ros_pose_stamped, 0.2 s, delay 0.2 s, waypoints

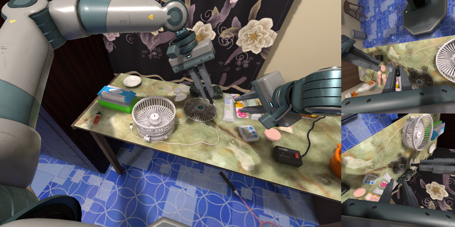R 558 -92 240, 57 33 -75, 45 64 62, 30. L 565 25 251, -7 -51 -86, -8 86 -50, 14. Base. Head 17 48. Camera 131 23 614, 63 20 -75, 30 -95 0
right_pose: {position: {x: 0.5584, y: -0.0917, z: 0.2403}, orientation: {x: 0.326, y: 0.877, z: 0.270, w: 0.227}}
right_gripper: {position: 0.0302}
left_pose: {position: {x: 0.5649, y: 0.0250, z: 0.2506}, orientation: {x: 0.030, y: -0.964, z: 0.261, w: 0.043}}
left_gripper: {position: 0.0136}
base: {forward: 0.0000, left: 0.0000, turn_left: 0.000}
head: {pan: 0.303, tilt: 0.840}

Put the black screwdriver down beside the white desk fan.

right_pose: {position: {x: 0.5400, y: -0.0594, z: 0.2495}, orientation: {x: 0.045, y: 0.931, z: 0.165, w: 0.321}}
left_pose: {position: {x: 0.5655, y: 0.0254, z: 0.2496}, orientation: {x: 0.031, y: -0.964, z: 0.261, w: 0.043}}
left_gripper: {position: 0.0003}
base: {forward: -0.0002, left: 0.0001, turn_left: 0.000}
head: {pan: 0.299, tilt: 0.839}
